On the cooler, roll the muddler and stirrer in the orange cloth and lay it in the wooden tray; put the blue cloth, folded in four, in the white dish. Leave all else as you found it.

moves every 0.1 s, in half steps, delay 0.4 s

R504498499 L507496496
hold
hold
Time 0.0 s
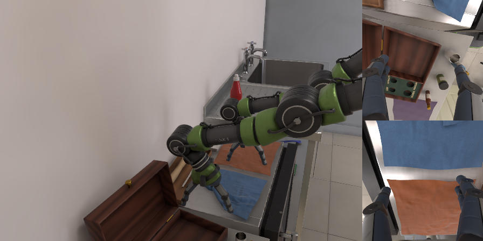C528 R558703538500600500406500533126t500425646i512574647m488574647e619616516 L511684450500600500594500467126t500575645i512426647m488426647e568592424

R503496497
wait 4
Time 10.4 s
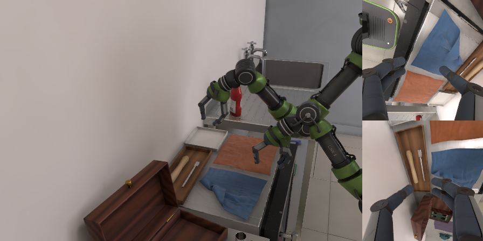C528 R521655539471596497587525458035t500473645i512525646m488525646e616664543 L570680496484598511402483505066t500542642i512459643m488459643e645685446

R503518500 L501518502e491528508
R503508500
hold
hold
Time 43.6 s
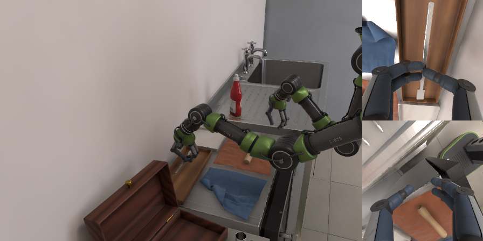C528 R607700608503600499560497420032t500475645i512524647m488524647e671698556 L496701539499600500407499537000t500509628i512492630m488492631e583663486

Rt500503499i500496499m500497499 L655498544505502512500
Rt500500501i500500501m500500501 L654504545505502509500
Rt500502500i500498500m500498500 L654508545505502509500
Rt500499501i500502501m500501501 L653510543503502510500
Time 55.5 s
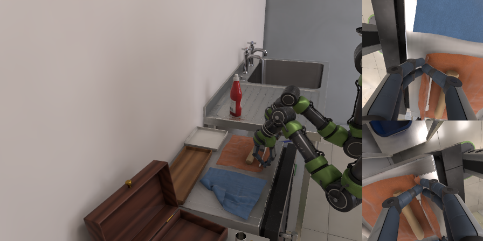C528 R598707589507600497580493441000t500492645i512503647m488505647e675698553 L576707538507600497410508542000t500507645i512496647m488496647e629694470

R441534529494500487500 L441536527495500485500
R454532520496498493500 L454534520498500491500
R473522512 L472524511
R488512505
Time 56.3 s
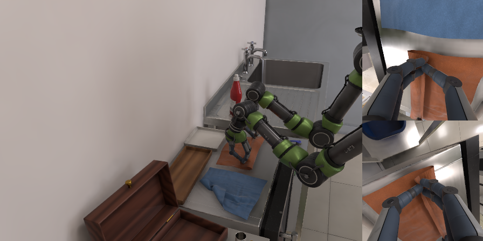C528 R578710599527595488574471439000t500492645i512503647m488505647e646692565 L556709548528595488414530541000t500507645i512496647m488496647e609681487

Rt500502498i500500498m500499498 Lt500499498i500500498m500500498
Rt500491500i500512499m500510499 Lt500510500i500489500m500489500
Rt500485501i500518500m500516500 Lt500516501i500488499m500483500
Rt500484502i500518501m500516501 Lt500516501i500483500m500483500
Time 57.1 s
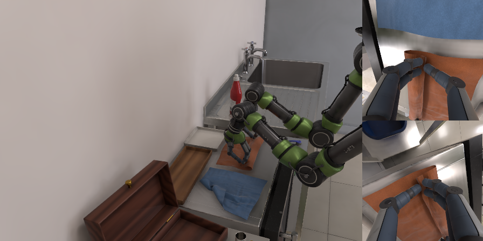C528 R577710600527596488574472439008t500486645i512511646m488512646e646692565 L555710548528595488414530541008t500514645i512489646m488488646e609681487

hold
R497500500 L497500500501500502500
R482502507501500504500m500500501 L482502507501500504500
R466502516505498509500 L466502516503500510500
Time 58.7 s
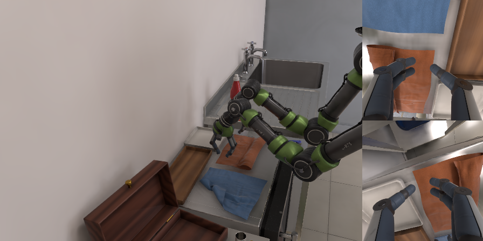C528 R558705609501600500581499441028t500477646i512522647m488522647e641690568 L536705558501600499409501542029t500524645i512478647m488478646e606678490

hold
hold
R502498496
hold
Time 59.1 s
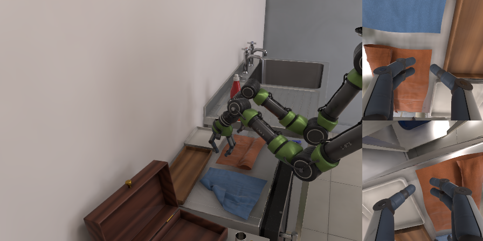C528 R557705610500600500581500441028t500477646i512522647m488522647e641690568 L535705558500600500409500542029t500524645i512478647m488478646e606678490

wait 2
R503518497499500498500 L498518501500500497500
R506536498497500497500 L494536502498502494500
R506550498496498495500 L493550504498502494500
R504552499498498494500 L494552502498502494500
R503542497 L498544501
R503532497 L500532500
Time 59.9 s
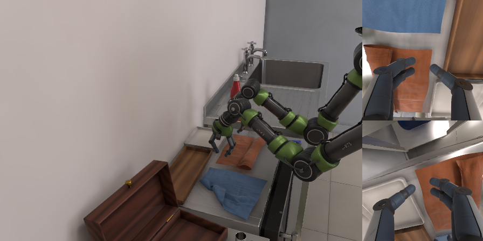C528 R557705609500600500581500441028t500477646i512522647m488522647e641690568 L535705558500600500409500542029t500524645i512478647m488478646e606678490

L500518497
hold
hold
hold
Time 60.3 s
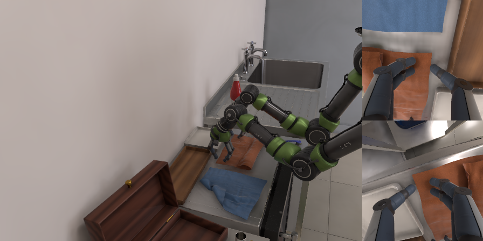C528 R558713609504600498581496442028t500477646i512522647m488522647e643691567 L534713559504600498410504543029t500524645i512478647m488478646e605677490

Rt500504500i500496500m500496500 Lt500498501i500505500m500504500
Ri500495500m500495500 Lt500497501
Rt500504500i500495500m500495500 Lt500497501i500505500m500504500
Rt500504500i500495500m500495500 Lt500496500i500506499m500504500
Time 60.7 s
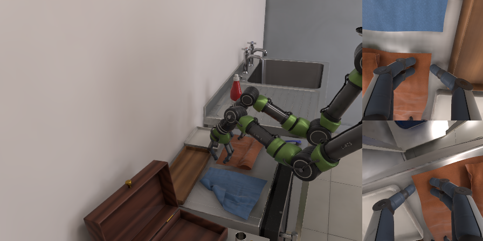C528 R558715609503600499581497442028t500477645i512522647m488522647e643691567 L534715559503600499410503543028t500523645i512478647m488478646e605677490

Rt500504500i500495500m500495500 Lt500496500i500506500m500504500
Ri500495500m500495500 Lt500495500i500505500m500504500
Rt500504501i500495500m500495500 Li500505500m500504500
R503506497t500504501i500495500m500495500 Lt500496500i500505500m500504500
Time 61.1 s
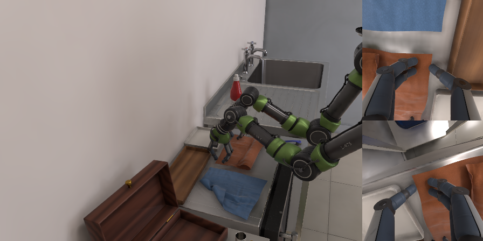C528 R558715610503600499581497442021t500479645i512518647m488518647e643691567 L533714559503600499410503543022t500521645i512483647m488481646e605677490

Ri500494500m500495500 Lt500496500i500505500m500504500
Rt500505500i500494500m500494500 Lt500496500i500505500m500504500
Rt500506500i500494500m500494500 Lt500496500i500505500m500504500
Ri500494500m500494500 Lt500496500i500505500m500505500
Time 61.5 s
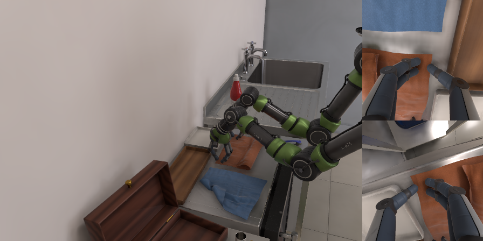C528 R558715609503600499581497442013t500483645i512512647m488513647e643691567 L533715559503600499410503543013t500517645i512488647m488486646e605677490

Rt500505500i500494500m500494500 Lt500496500i500505500m500505500
Rt500505500i500495500m500494500 Lt500496500i500505500m500505500
Rt500506499 Lt500496500i500505500m500505500
Rt500506499 Lt500496500i500500499m500505500
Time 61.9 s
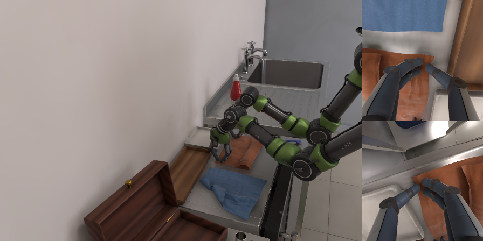C528 R558715609503600499581497442001t500488646i512506647m488506647e643691567 L533715559503600499410503543005t500514645i512493647m488490646e605677490

Rt500505498i500495498m500495498 Lt500496500i500499500m500505500
Rt500509496i500492496m500492496 Lt500496501
Rt500513494i500489495m500489495 Lt500499499i500503499m500502499
Ri500489495m500489495 Lt500494497i500507498m500506497
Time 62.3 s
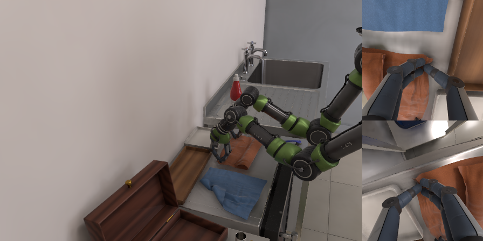C528 R558714609503600499581497442000t500490646i512503648m488503648e643691567 L534714559503600498410504543000t500510645i512497647m488495647e605677490

Lt500490495i500511496m500510495
Lt500489495m500510496
Li500510496
hold
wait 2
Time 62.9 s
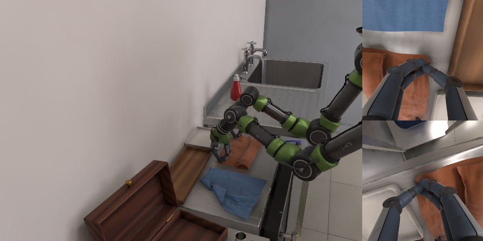C528 R558715609503600498581496442000t500492646i512502647m488501647e643691567 L534715559503600499410504543000t500508645i512496646m488497647e605677490

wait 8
R502506499500500500500 L502506496
R507490496501500504500 L508492494501500504500
R513474494504500507500 L513474491502500509500
R519458492506502513500 L519458489506500513500
R521448490506502513500 L522446489506500513500
R518458490m500492496 L518458490503500510500
R510476494502500506500 L510476494502500506500
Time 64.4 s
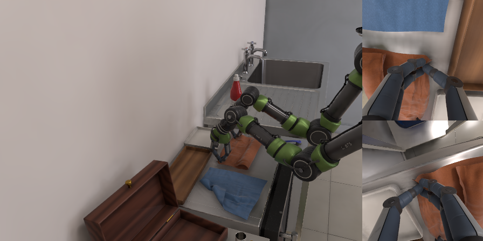C528 R558714609502600498581497442000t500492645i512502647m488500646e643691567 L534714559503600499410503543000t500508645i512498647m488498647e605678490

hold
hold
Rt500499500i500503500m500504500
Rt500499500
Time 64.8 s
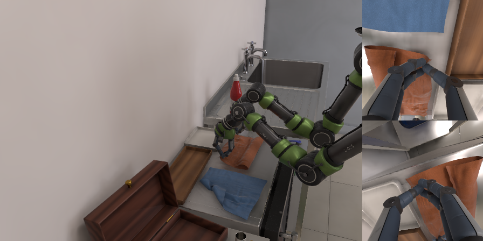C528 R561707608496600501581504441000t500494645i512500647m488500646e647693566 L537707558496600501410495543000t500508645i512498647m488498647e609681488

Rt500501499i500502499m500502499
Rt500507497i500496497m500496497
Rt500503499i500499499m500499499
R497502497500500497500t500501500
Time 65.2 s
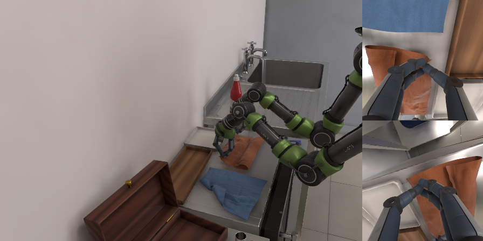C528 R561707608495600501581505441000t500493645i512501647m488501646e647693565 L537707558495600502410495543000t500508645i512498647m488498647e609681487

R490514495498498491500t500495501i500506501m500506501
R484528493495498488500t500487501i500514501m500514501
R481538493494498487500t500484501i500513500m500517501
R484540493495498488500t500487500i500515500m500515500
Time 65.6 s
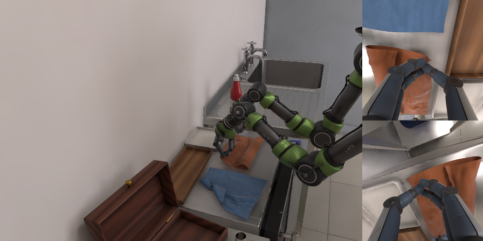C528 R561707608495600501581505441000t500494644i512503646m488503646e647693565 L537707558495600502410495543000t500508645i512498647m488498647e609681487

R490534495498498494500t500493500m500509500
R496524495
R500512497
hold
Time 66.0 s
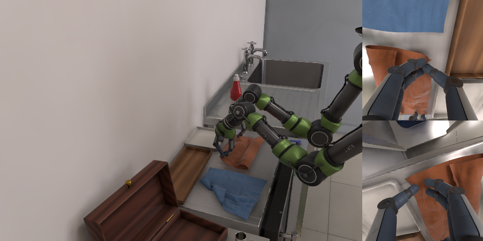C528 R558712607502600499582498442016t500482646i512514646m488515647e645692566 L537707558495600502410495543000t500508645i512498647m488498647e609681487

Rt500498501
L499500498
hold
Rt500499501i500499500m500499500
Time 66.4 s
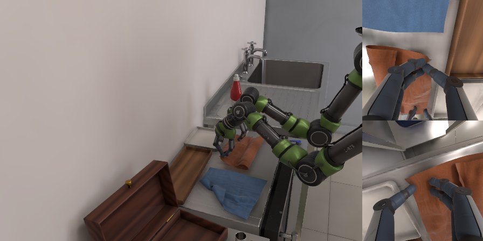C528 R557715607503600499582497443026t500478645i512522647m488522646e644691566 L537707557495600502410495543000t500508645i512498647m488498647e609681487

Rt500503501i500495500m500495500
hold
Rt500504500i500495500m500495500
Rt500504500i500495500m500495500
Rt500504500i500495500m500495500
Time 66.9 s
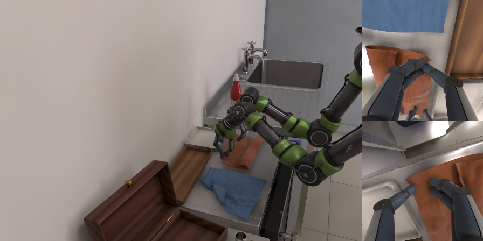C528 R557715607502600499582497443026t500479645i512522647m488522646e644692566 L537707557495600502410495543000t500508645i512498647m488498647e609681487

Ri500495500m500495500
Rt500503501i500495500m500495500
Rt500503501i500495500m500495500
Rt500503501i500495500m500495500
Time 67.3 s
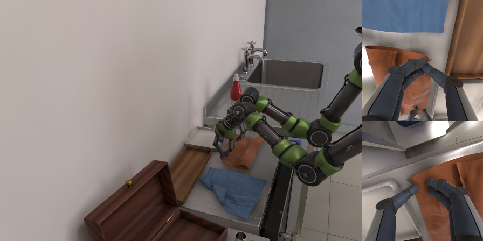C528 R557715607502600499582497443016t500483645i512516647m488516647e644692566 L537707557495600502410495543000t500508645i512498647m488498647e609681487

Rt500503501i500494500m500495500
Rt500504501i500494500m500495500
Rt500504501i500494500m500495500
Rt500504501i500494500m500494500
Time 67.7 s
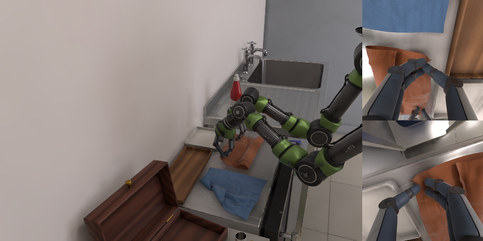C528 R557715607503600499582497443006t500488645i512512647m488511647e644692566 L537707557495600502410495543000t500508645i512498647m488498647e609681487

Rt500504500i500494499
Ri500498499m500495499
Rt500505498i500494498m500495498
Rt500509496i500491496m500492496
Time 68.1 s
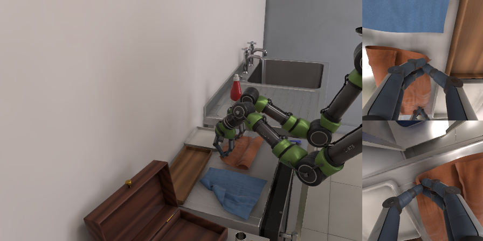C528 R557715607503600499582497443000t500493645i512506647m488506647e644692566 L537707557495600502410495543000t500508645i512498647m488498647e609681487

Rt500512494i500488495m500490495
Rm500490495
hold
hold
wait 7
